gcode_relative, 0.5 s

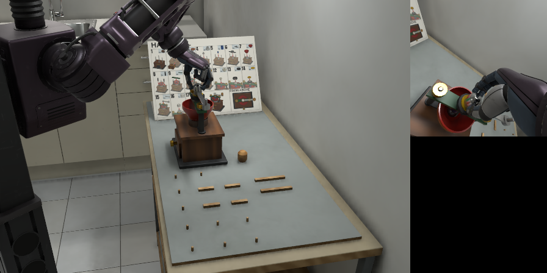R 474 -87 238, 0 -1 -100, 72 -69 0, 23, tips 13 20 105, 20 56 105, 6 55 105, -8 36 47, -18 35 42. Base. Camera -318 -889 656, 63 62 -46, 70 -72 0

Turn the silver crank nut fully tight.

G91 G1 X-0.1 Y0.4 Z-1.1 A0.5 B0.3 C57.7 S34.0
M100 (thumb) 0.2 -3.8 0.1
M100 (index) 0.1 5.3 -0.1
M100 (middle) 0.0 4.7 -0.2
M100 (ring) 0.1 -1.4 6.1
M100 (little) 0.0 -0.9 3.7
